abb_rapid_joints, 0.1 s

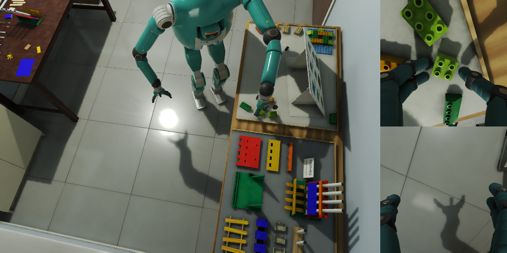R joints 8 44 -59 59 -150 17 132, 73 -418 340, 0 -1 -100, 1 100 -1, 126, tips 0 -75 146, 12 74 147, -12 74 147. L joints 101 30 -78 43 -90 81 -22, 652 116 809, 0 0 -100, 55 -83 0, 43, tips 0 31 145, 12 -29 147, -12 -29 147. Torso joints 426. Base. Camera 1282 -361 2304, -41 4 -91, 31 95 -10
T_ROB_R: MoveAbsJ [8.4,43.9,-59.2,58.7,-149.8,17.4,131.5], vmax, fine, tool0;
T_ROB_R: g_MoveTo 126.1;
T_ROB_R: Set_thumb [0.0,-74.9,145.6];
T_ROB_R: Set_index [11.5,73.7,146.7];
T_ROB_R: Set_middle [-11.5,73.7,146.7];
T_ROB_L: MoveAbsJ [100.6,29.8,-77.7,42.9,-90.5,80.7,-22.3], vmax, fine, tool0;
T_ROB_L: g_MoveTo 42.9;
T_ROB_L: Set_thumb [0.0,30.8,145.3];
T_ROB_L: Set_index [11.5,-29.3,146.7];
T_ROB_L: Set_middle [-11.5,-29.1,146.8];
Set_torso [425.9];
Set_base [0.0,0.0,0.0];

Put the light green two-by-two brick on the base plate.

T_ROB_R: Set_index [11.5,73.6,146.8];
T_ROB_R: Set_middle [-11.5,73.6,146.8];
T_ROB_L: MoveAbsJ [100.6,29.9,-77.7,43.0,-90.5,80.7,-22.1], vmax, fine, tool0;
T_ROB_L: g_MoveTo 41.0;
T_ROB_L: Set_thumb [0.0,27.3,145.3];
T_ROB_L: Set_index [11.5,-23.3,147.2];
T_ROB_L: Set_middle [-11.5,-29.6,146.6];
